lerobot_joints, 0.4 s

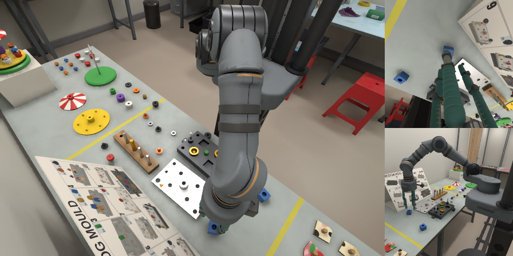R joints 15 -58 51 83 -15 55 -58, 528 256 69, -1 -1 -100, 100 -7 -1, 53. Torso joints 767. Base. Camera 694 293 657, -48 -41 -78, -67 74 3
{"j1.pos": 15.0, "j2.pos": -58.1, "j3.pos": 50.8, "j4.pos": 82.6, "j5.pos": -14.7, "j6.pos": 55.4, "j7.pos": -57.7, "grip.pos": 41, "t1.pos": 767.5, "forward.pos": 0.0, "left.pos": 0.0, "turn_left.pos": 0.0}

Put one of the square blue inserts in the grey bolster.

{"j1.pos": 12.6, "j2.pos": -55.8, "j3.pos": 54.8, "j4.pos": 78.8, "j5.pos": -14.5, "j6.pos": 54.5, "j7.pos": -60.7, "grip.pos": 41, "t1.pos": 767.5, "forward.pos": 0.0, "left.pos": -0.1, "turn_left.pos": 0.0}
